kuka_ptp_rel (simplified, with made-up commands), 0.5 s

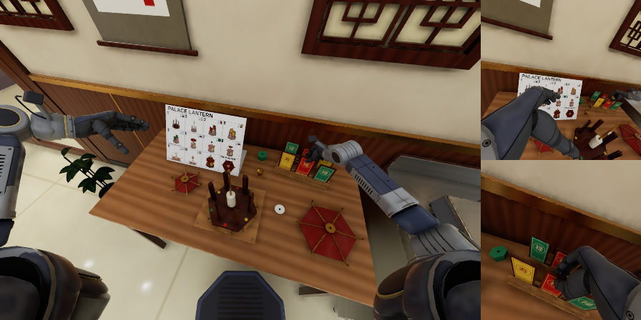R joints 60 57 -85 79 41 -50 54, 606 -307 148, 12 29 -95, 91 -41 0, 1, tips 15 38 123, 24 54 125, 6 54 125, -10 40 63, -21 39 57. L joints 76 67 -58 79 111 -81 8, 490 323 390, -11 -78 -62, -99 14 0, 96, tips 15 12 123, 21 -106 124, 4 -106 125, -13 -107 122, -28 -104 102. Torso joints 643. Base. Camera 111 1 740, 64 0 -77, 1 -100 0

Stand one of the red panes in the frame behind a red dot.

R: PTP_REL {A1 2.39, A2 4.34, A3 2.47, A4 10.24, A5 2.58, A6 -8.42, A7 3.18}
R: GRIP(0.0)
R: SET_ring({ring_x 0.2, ring_y 0.8, ring_z -3.6})
R: SET_little({little_x -0.2, little_y 0.1, little_z -3.4})
